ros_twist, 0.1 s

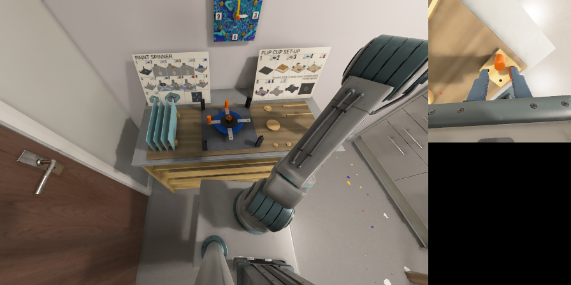R 445 -402 105, 0 0 -100, -57 -82 0, 35. Base. Camera -9 153 660, 51 3 -86, 5 -100 0

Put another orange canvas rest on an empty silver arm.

twist: {linear: {x: -0.001, y: -0.003, z: -0.092}, angular: {x: 0.00, y: 0.00, z: 0.00}}
gripper: {position: 0.035}
cmd_vel: {linear: {x: 0.000, y: 0.000}, angular: {z: 0.00}}
